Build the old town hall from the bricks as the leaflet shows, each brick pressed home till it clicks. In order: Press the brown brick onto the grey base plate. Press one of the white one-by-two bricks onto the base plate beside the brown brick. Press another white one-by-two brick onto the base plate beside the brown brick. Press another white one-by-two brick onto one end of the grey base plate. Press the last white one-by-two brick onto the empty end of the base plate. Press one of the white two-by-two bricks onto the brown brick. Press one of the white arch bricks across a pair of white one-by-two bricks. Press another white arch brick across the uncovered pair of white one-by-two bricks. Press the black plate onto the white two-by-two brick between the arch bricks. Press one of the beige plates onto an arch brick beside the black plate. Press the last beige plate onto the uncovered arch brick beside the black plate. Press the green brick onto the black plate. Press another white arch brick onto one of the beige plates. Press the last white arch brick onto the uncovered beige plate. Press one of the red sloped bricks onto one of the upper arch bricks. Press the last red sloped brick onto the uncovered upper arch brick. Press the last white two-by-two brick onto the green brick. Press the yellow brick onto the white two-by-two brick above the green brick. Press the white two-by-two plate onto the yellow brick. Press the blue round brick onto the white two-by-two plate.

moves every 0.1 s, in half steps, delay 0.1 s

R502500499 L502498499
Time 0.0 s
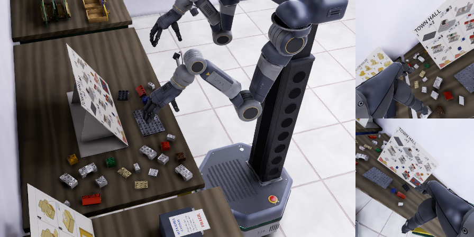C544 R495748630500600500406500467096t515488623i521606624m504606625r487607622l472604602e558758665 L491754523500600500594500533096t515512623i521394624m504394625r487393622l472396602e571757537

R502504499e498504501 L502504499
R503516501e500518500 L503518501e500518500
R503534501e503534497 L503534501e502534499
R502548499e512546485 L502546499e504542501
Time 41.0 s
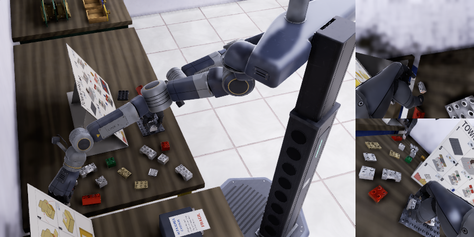C544 R481804557500600500407500462015t515525624i515566625m507545563r490542556l478542551e569748613 L408800463500600500557500582034t515487624i515419625m507457574r490460566l478461559e489737527

R504500499499498498500
R504504499
R504504499
R504504499
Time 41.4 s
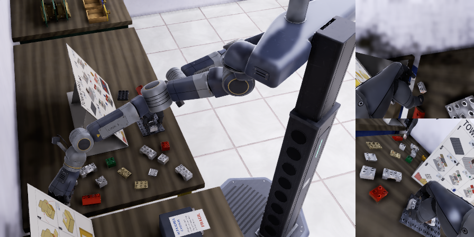C544 R481804556501600500408501462015t515525624i515566625m507545563r490542556l478542551e568748613 L408800463500600500557500582034t515487624i515419625m507457574r490460566l478461559e489737527

R502506499
R503508501
hold
hold
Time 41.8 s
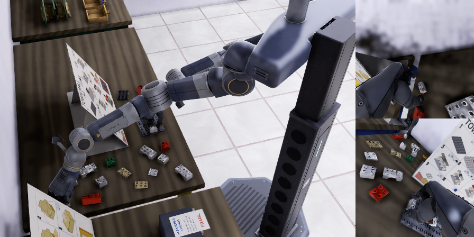C544 R481805556501600500408501461015t515525624i515566625m507545563r490542556l478542551e569749612 L408800463500600500557500582034t515487624i515419625m507457574r490460566l478461559e489737527

R503498501
R504494501
R504494501
R504498501
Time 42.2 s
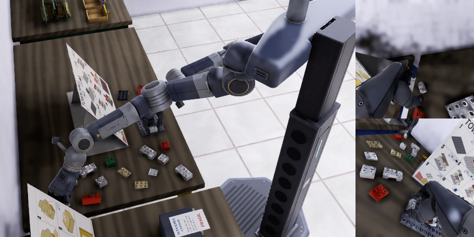C544 R481805556501600500408501462015t515525624i515566625m507545563r490542556l478542551e569749612 L408801463500600500557500582034t515487624i515419625m507457574r490460566l478461559e489737527

R504502501
R503506501e496494499
hold
hold
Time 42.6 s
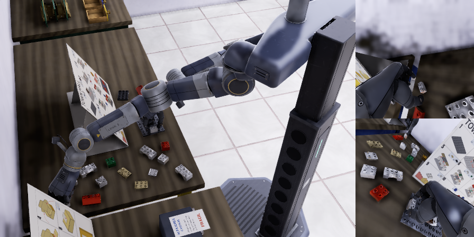C544 R481806556501600500408501462015t515525624i515566625m507545563r490542556l478542551e568748613 L408800463500600500557500582034t515487624i515419625m507457574r490460566l478461559e489737527

hold
R504504499t501519494i503482495r500501500 L502510499t500495500i500505500
R504506499t500520494 L502520499
R503508501t501520494 L502528499
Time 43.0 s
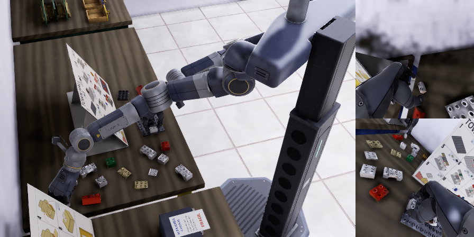C544 R481806556501600500408501462015t515525624i515566625m507545563r490543556l478542551e568748613 L408802463500600500557500582031t515485624i515422625m507457574r490460566l478461559e489738526

R503510501i503481494 L502528499t500496500i500504500
R502510499 L502520499i500504500
R504510501 L503510501t500497500i500504500
R504510501 Lt500497500i500504500
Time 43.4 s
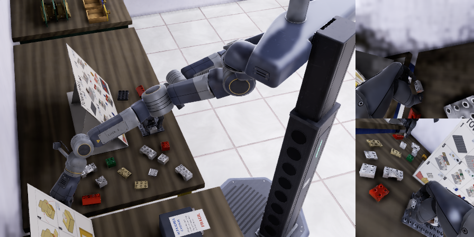C544 R481807556501600500408501462015t514526624i515566625m507545563r490543556l478542551e568748612 L408807463500600500557500582024t516481624i515427625m507457574r490460566l478461559e490740524

Lt500497500i500504500
L502498499t499497500i499504500
Lt499497500i499504500
Lt500497500i500504500
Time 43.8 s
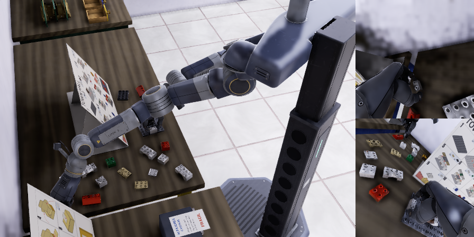C544 R481807556501600500408501462015t514526624i515566625m507545563r490543556l478542551e568748612 L408808463500600500557500582019t515478624i515431625m507457574r490460566l478461559e490740524

Lt500497500i500505500
Li501503500
Lt501490498i502510497m500500498r500500498l501500499
Rt501515496i502486496 Lt502483496i503517495m500500497r500500497l501500497
R505508502t500505499i501495499 Lt502481495i503518494m500500497
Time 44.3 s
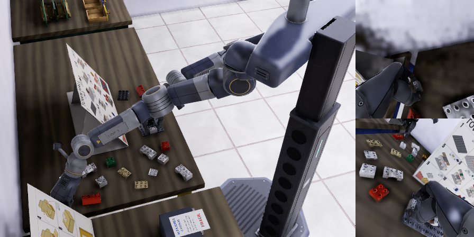C544 R481807556501600500408501462015t514525624i515566625m507545563r490543556l478542551e568748612 L408808463500600500557500582016t515476624i516434625m507457573r490460565l479461559e490740524

R505504502t500499500i500501500 Lt502480495i502519494m500500497r500500497
R505502502t500498500i500502500 Lm500500497r500500497l500500498
R504498501t500497500i500503500 Lm500500497l500500498
R504494501t500496500i500504500 Lm500500497r500500497l500499498
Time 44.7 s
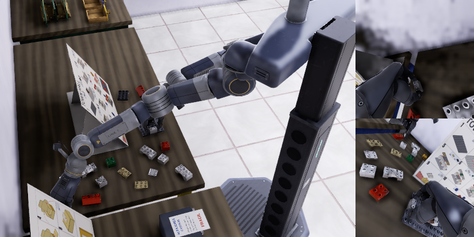C544 R481807557501600500408501462018t514523624i515569625m507545563r490543556l478542551e568748612 L408808463500600500557500582015t515476624i515435625m507457569r490460562l479460555e490740524

R504490499t500489500i500512500m500499505r500498503l500499504 L504496501
R502482499m500499506r500497504l500499503 L504488501m500500497r500499497l500499498
R507472502m500500506r500498507l501498506 L504474501
R527460516m500500506l500499503 L508450504m500500497r500499498l500499498e492478524
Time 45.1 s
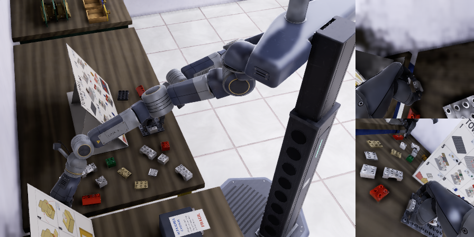C544 R481804556501600500408501462033t514514624i515580625m507544567r490541559l478541554e568748614 L408806463500600500558500582015t515475624i515435625m507457566r490459559l479459553e489739525

R552456532500498500500t501500500m500500506r500500504l500500503 L515432512e493472541
R581464547500494500500l500500502 L535420532500504500500m500499498r499499498l500499498e508476569
R602476559500492500500r500500502 L558422549500508500500e522482592
R610484564500490500500r500500502e592534567 L579442565500510500500e541494602
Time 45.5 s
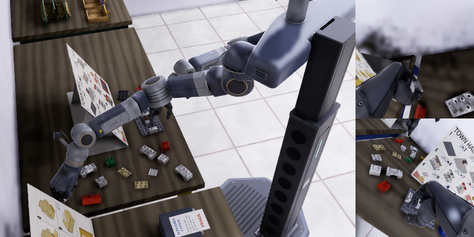C544 R494796564501600500409501459034t515513624i515581625m507544574r490540564l478540558e581753627 L413792468500600500559500581015t515475624i515435625m507456563r490458557l478458551e491734540

R610490564500490500500l501500501e599532556 L591464576500510500500e557506600
R610490563501492497500e605530545 L595486581499510498500e571514596
R610490563501492497500e611526537 L597500582499512498500e582518585
R610492564499490498500l500499501e616520528 L597504582501512497500e592520578
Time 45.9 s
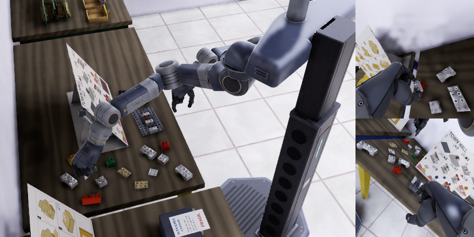C544 R518793579500600500411500454034t515513624i515581625m507544574r490540566l479540559e604760638 L432785484499600500565501576015t515475624i515435625m507456563r490458556l478458551e506737562

R610492564499490498500e623514522 L596504582502512499500e599520568
R612490564502490499500e624504515 L591506586500512500500e610516563
R610490564502490499500e627490512 L586508590499512498500e617510554
R610492564499492498500e629474509 L579508597501512497500e623504545
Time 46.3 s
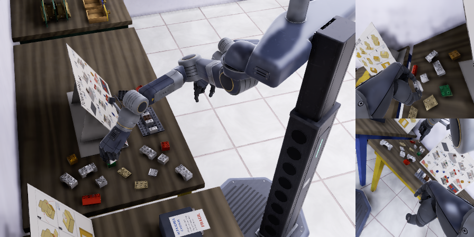C544 R541791593499600500415499448034t515513624i515581625m507544574r490540566l478539560e633762641 L452787503499600500572501569015t515475624i515435625m507456563r490458556l478458551e530740576

R610492564499492498500 L573506601502514499500e625496536
R610492563501490497500 L564508607500514500500e624486526
R607492561501490497500 L553508611499514498500
R596492555499492498500 L539508615501514497500
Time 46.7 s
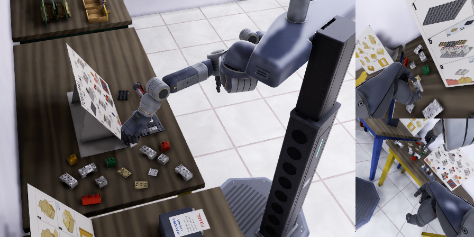C544 R564789607499600500418499443034t515513624i515581625m507544574r490540566l478539560e662751639 L467788526499600500579501561015t515475624i515435625m507456563r490458556l478458551e558738582

R579492544499494498500 L526508620502516499500
R554496532499496498500 L512510621502516499500
R532498518499496498500 L499510621501516497500
R513500508 L491508622501516497500e513488502
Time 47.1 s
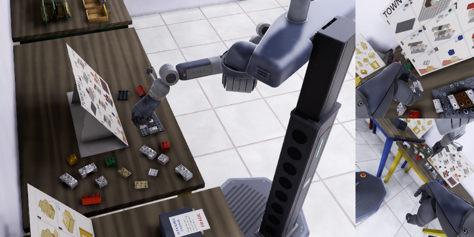C544 R579788616499600500420499440034t515513624i515581625m507544574r490540566l478539560e675744634 L471790553499600500586500552015t515475624i515435625m507456563r490458556l478458551e571735581

R503500503 L486508622500514500500e501490504
L487516617501514502500e494498502
L487526607502514499500
L491540580502510499500
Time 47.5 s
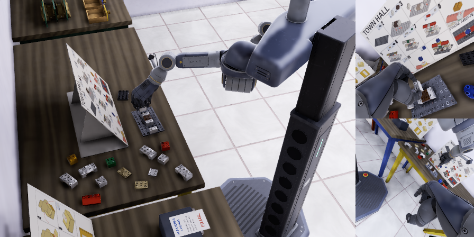C544 R580788617500600500421499439034t515513624i515581625m507544574r490540566l478539560e676743633 L469793580500600500591500542015t515475624i515435625m507456563r490458556l478458551e570735582

L494550549502506499500
L497542522503504501500
L499528504
L501514497
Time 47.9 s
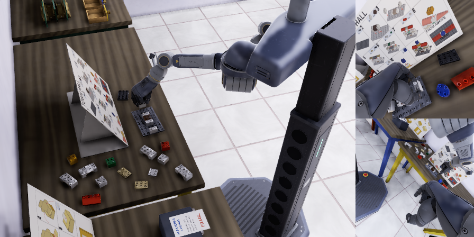C544 R580788617500600500421500439034t515513624i515581625m507544574r490540566l478539560e676743633 L467802590500600500592500538015t515475624i515435625m507456563r490458556l478458551e568739580

hold
hold
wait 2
R499498496 L499500496
R498498494 L496500495
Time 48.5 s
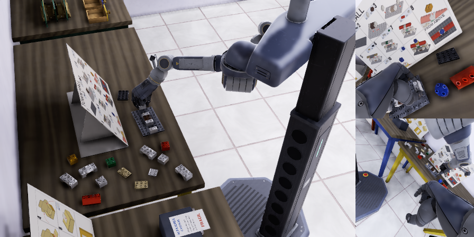C544 R580788617500600500421500439034t515513624i515581625m507544574r490540566l478539560e676743634 L467803590500600501593500538015t515475624i515435625m507456563r490458556l478458551e568740580

hold
hold
hold
L501502497499500498500
L501504497499500496500
